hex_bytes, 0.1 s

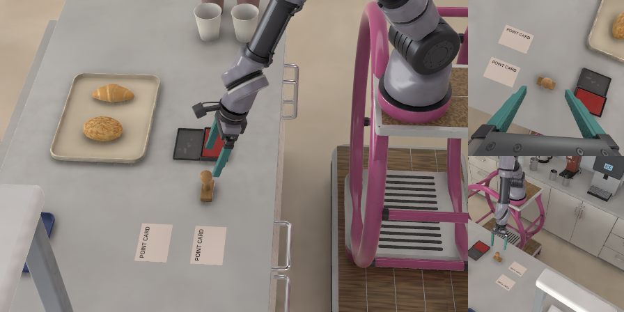R -91 1360 1256, -33 94 -6, -20 0 98, 80. Camera 1484, -2 73 68, 100 3 0

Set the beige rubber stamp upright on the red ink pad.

8027FC833800800800000
